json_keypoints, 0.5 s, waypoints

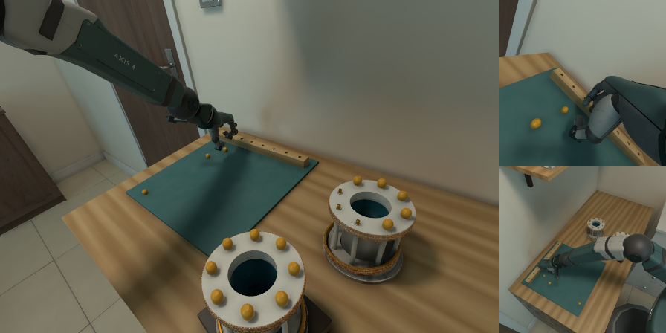R 730 255 45, 12 6 -99, 94 32 14, 14, tips 17 26 107, 17 67 108, 6 43 74. Base. Camera 403 -362 425, 44 70 -57, 79 -61 -13
{"arm": {"points": [715.1, 248.0, 164.2, 714.0, 249.3, 43.0, 746.1, 260.1, 47.6], "thumb": [17.2, 26.0, 106.5], "index": [17.1, 67.5, 108.1], "middle": [5.8, 43.0, 73.7]}, "base": [0.0, 0.0, 0.000]}

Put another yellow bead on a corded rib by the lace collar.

{"arm": {"points": [715.3, 268.4, 141.1, 714.8, 268.3, 19.9, 746.7, 280.5, 24.7], "thumb": [17.1, 25.6, 106.3], "index": [17.3, 67.9, 108.2], "middle": [5.8, 43.0, 73.9]}, "base": [0.1, 0.0, 0.000]}
